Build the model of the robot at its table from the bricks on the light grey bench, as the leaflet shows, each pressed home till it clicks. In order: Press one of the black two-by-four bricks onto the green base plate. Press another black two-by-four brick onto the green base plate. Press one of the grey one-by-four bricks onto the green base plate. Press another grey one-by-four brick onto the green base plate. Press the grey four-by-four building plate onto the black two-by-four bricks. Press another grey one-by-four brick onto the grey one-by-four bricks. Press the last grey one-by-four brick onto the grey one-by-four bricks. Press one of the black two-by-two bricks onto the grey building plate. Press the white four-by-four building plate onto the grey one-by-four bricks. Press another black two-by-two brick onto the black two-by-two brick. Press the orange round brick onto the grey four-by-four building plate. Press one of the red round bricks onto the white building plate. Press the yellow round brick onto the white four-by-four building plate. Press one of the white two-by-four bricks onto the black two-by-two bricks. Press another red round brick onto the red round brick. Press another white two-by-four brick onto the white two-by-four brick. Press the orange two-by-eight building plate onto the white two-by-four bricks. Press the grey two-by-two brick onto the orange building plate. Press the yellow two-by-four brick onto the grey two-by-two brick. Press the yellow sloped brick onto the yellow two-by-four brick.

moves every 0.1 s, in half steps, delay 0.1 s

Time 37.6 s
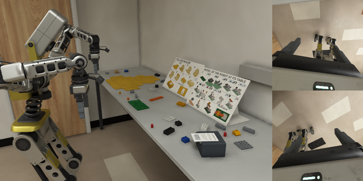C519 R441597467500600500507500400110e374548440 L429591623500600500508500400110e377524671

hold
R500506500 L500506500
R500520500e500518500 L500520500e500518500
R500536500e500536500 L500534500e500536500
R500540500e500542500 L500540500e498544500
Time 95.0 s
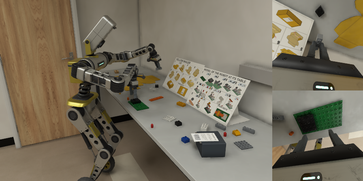C519 R488645641500600500535500406072e465601573 L551620756534591522446500584014e472594775

B484501427
B483501423
B483501421
B483501419
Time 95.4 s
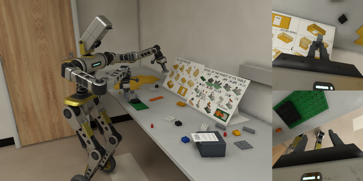C519 R475645626500600500513500401072e438601565 L562620725539591513467500594014e489594761

R500500500 B483501418
B483501419
B483501421
L500500500 B483501424
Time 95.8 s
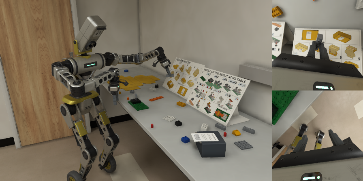C519 R457645613500600500489500401072e406601563 L565620687541591504491500600014e503594741

B484501428
B485501433
B487501439
B489501446
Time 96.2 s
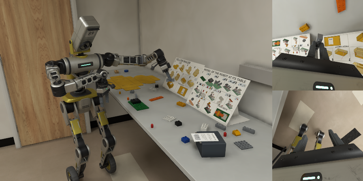C519 R438645606500600500467500406072e377601568 L560620654541591495513500599014e511594720

B490501453
L502500501 B492500461
L500500503 B493500470
B495500479
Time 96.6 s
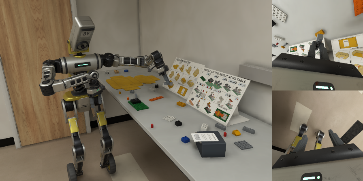C519 R426645603500600500454500411072e360601575 L553620633539591489527500596014e514594706

R502500501 B498500489
L502500504 B502500496
L502500501 B509500500
B519500501
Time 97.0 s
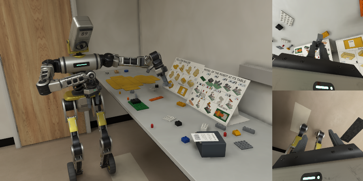C519 R422645603500600500450500413072e355601577 L551620628539591487531500595014e515593702

B530500500
L502502497502498501500 B540500499
L501502498 B548500500
B555500500
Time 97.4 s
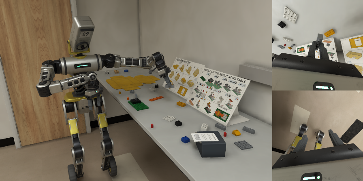C519 R427645592500600500450500413072e360600566 L556620617539591487531500595014e520593691

B561500500
B565500500
B567500500
L500500500 B567500500
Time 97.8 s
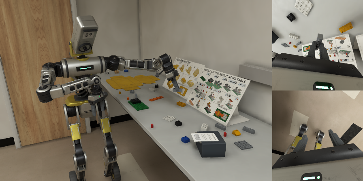C519 R437645568500600500450500413072e370600542 L566620593539591488530500595014e530593667

B565500500
B562500500
B558500500
B551500500
